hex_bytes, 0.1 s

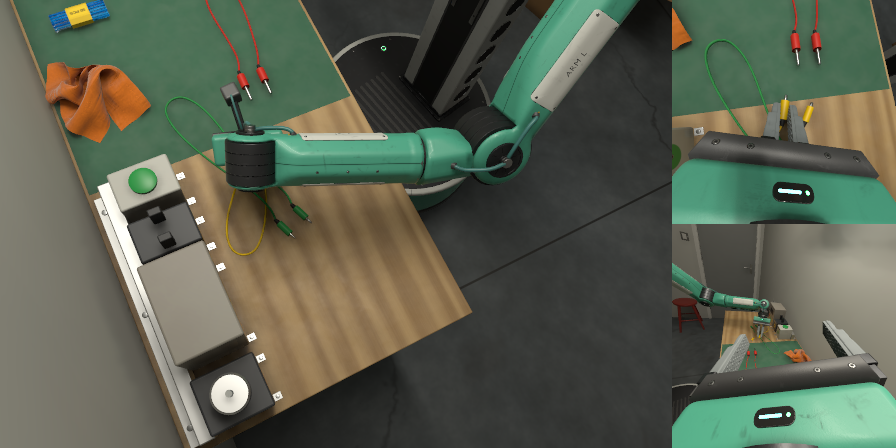R -209 488 924, 10 8 -99, -92 -38 -12, 110. L -64 862 436, -9 80 59, 99 -1 17, 12. Base. Camera 1706, 10 95 30, 99 -11 0

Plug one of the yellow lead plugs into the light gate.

8008008008008008000007D47DB79A8CB7FE6E8FFF800800800
